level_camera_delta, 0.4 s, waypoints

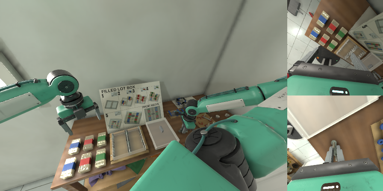R 270 570 392, -1 100 0, 0 0 100, 12. L -260 354 277, 0 100 0, 73 0 69, 110. Base. Camera 588, 0 58 81, 100 0 0

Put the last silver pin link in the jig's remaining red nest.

R523447513500531499488 L500500500500500500500 B500500500
